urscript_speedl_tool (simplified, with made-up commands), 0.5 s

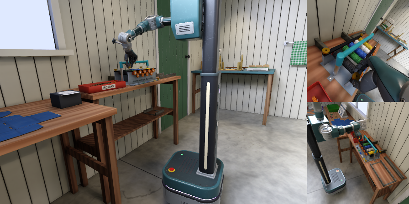R -191 48 1329, -16 99 6, 37 1 93, 20, tips 15 29 124, 24 64 125, 6 65 125, -10 43 57, -22 42 51. Base. Camera 1015, -1 25 97, 100 4 0

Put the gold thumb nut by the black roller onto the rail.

speedl(in_tool([0.000, 0.000, 0.005, 0.00, -0.03, 0.00]), a=5)
rq_move(240)
set_thumb([-0.001, -0.002, 0.000])
set_index([0.001, 0.002, 0.000])
set_middle([0.000, 0.002, 0.000])
set_ring([0.000, 0.000, 0.000])
set_little([0.000, 0.000, 0.000])
set_base([0.000, 0.000, 0.000])
